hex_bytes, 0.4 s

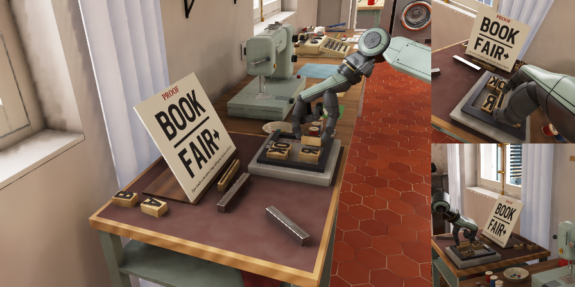R 226 402 838, -12 96 -26, -92 -1 40, 27, tips 20 25 149, 19 89 150, 8 54 76, -13 51 67. Base. Camera 484, -3 44 90, 100 6 0

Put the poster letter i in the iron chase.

7DB80481188380B818E49800800800800800800800800800800800800800800800
